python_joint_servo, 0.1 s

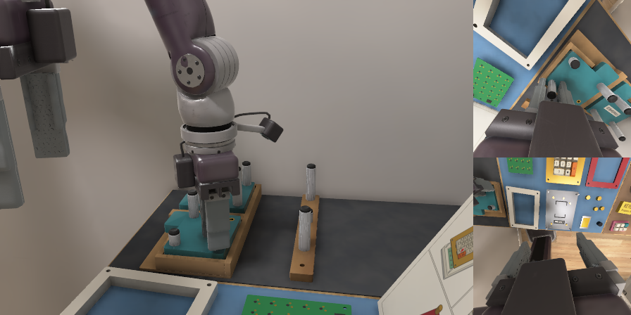R joints 6 0 35 125 0 20 -6, 307 -214 1087, 0 0 -100, 0 -100 0, 94. L joints -28 53 32 70 -1 25 -139, 446 -17 907, 0 0 -100, -21 98 0, 27. Torso joints 863. Camera 456 -548 1203, 4 94 -34, 100 -5 -3
right.servo_j([0.099, 0.008, 0.614, 2.174, 0.000, 0.347, -0.099])
right.gripper.move(0.094)
left.servo_j([-0.492, 0.926, 0.558, 1.218, -0.009, 0.434, -2.425])
left.gripper.move(0.027)
torso.move(0.863)

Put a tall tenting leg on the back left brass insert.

right.servo_j([0.099, 0.007, 0.614, 2.175, 0.000, 0.346, -0.099])
left.servo_j([-0.491, 0.899, 0.564, 1.238, 0.002, 0.430, -2.341])
